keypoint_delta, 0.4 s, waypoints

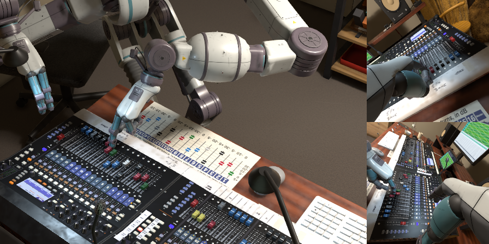R -424 1103 1252, 0 100 0, 49 0 -87, 119, tips 21 -14 152, 30 130 154, 6 130 155. L -173 1284 1269, 1 100 0, 60 -1 80, 0, tips 44 -96 117, 40 -136 149, 7 -50 80. Camera 1378, -2 70 71, 100 2 0

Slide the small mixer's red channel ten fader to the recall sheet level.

R500500500t500500500i500500500 L490494489500500500500500500t500500500i500500500m500500500
